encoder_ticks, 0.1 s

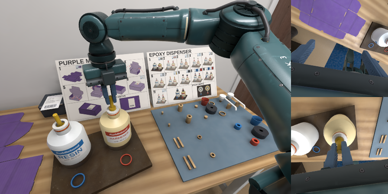R joints 113 16 -101 84 113 -88 58, 470 -30 228, -1 1 -100, 13 -99 -1, 11. L joints -19 131 35 70 125 -111 15, 412 442 423, 0 0 -100, 16 -99 0, 110. Torso joints 345. Base. Head -19 36. Camera 112 -28 488, 76 -26 -59, -32 -95 0
3337,2231,898,3003,3338,1043,2703,11,1831,3541,2448,2843,3469,790,2222,110,345,0,0,2048,1834,2463

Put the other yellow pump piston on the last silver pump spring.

3332,2232,895,3007,3333,1049,2705,7,1831,3541,2448,2843,3469,790,2222,110,345,0,0,2048,1836,2463
